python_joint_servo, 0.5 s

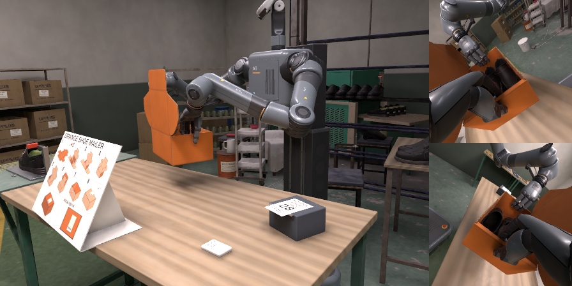R joints 31 53 -23 111 93 -84 -45, 512 -162 992, -1 1 -100, -1 100 1, 4, tips 17 36 123, 24 56 125, 6 57 125, -13 56 121. L joints 33 39 -25 111 80 -87 -37, 514 82 988, 0 -1 -100, 1 100 -1, 4, tips 17 -36 123, 24 -56 125, 6 -56 125, -13 -57 121. Torso joints 696. Base. Camera 1017 1259 1239, -44 -87 -21, -89 45 -4
right.servo_j([0.545, 0.932, -0.397, 1.943, 1.625, -1.463, -0.781])
right.gripper.move(0.004)
right.move_thumb(0.017, 0.036, 0.123)
right.move_index(0.024, 0.056, 0.125)
right.move_middle(0.006, 0.057, 0.125)
right.move_ring(-0.013, 0.056, 0.121)
left.servo_j([0.581, 0.676, -0.438, 1.944, 1.395, -1.522, -0.648])
left.gripper.move(0.004)
left.move_thumb(0.017, -0.036, 0.123)
left.move_index(0.024, -0.056, 0.125)
left.move_middle(0.006, -0.056, 0.125)
left.move_ring(-0.013, -0.057, 0.121)
torso.move(0.696)
base.move(0.000, 0.000, 0.000)

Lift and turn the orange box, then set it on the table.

right.servo_j([0.546, 0.933, -0.396, 1.946, 1.622, -1.463, -0.776])
right.gripper.move(0.000)
right.move_thumb(0.021, 0.061, 0.113)
right.move_index(0.022, 0.036, 0.116)
right.move_middle(0.006, 0.051, 0.122)
right.move_ring(-0.013, 0.049, 0.119)
left.servo_j([0.575, 0.681, -0.433, 1.949, 1.393, -1.522, -0.644])
left.gripper.move(0.000)
left.move_thumb(0.021, -0.060, 0.113)
left.move_index(0.023, -0.041, 0.118)
left.move_middle(0.006, -0.042, 0.117)
left.move_ring(-0.013, -0.052, 0.119)
base.move(0.000, 0.000, -0.027)
